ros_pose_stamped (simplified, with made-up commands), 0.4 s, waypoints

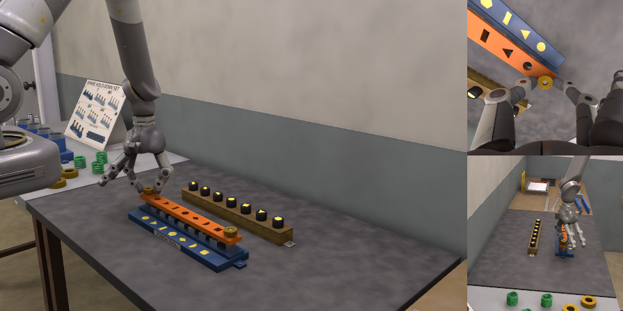R 470 98 942, 0 0 -100, -55 83 0, 28, tips 0 -27 176, 30 124 157, 0 24 179, -30 124 157. Camera -182 -915 1382, 67 69 -29, 71 -70 0
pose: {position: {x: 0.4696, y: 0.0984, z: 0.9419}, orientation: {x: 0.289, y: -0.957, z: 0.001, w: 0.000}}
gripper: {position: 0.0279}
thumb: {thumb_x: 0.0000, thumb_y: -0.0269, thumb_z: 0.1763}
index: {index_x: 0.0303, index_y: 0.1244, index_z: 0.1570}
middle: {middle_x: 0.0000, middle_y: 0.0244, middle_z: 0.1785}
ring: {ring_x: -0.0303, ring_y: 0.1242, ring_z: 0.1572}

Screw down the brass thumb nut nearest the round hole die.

pose: {position: {x: 0.4693, y: 0.0982, z: 0.9415}, orientation: {x: 0.023, y: -1.000, z: 0.001, w: 0.000}}
gripper: {position: 0.0113}
thumb: {thumb_x: 0.0000, thumb_y: -0.0189, thumb_z: 0.1736}
index: {index_x: 0.0303, index_y: 0.1161, index_z: 0.1639}
middle: {middle_x: 0.0000, middle_y: 0.0111, middle_z: 0.1731}
ring: {ring_x: -0.0303, ring_y: 0.1158, ring_z: 0.1640}
